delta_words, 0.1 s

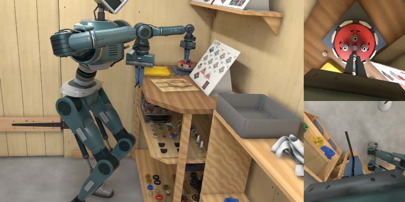R -27 362 1177, 0 100 0, -99 0 17, 4. L 281 442 2112, 0 100 -1, 65 0 -76, 8. Base. Camera 1388, 3 35 94, 100 -7 0

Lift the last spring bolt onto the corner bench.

R right 0 close 3 L right 0 ccw 29 close 8 B500500500
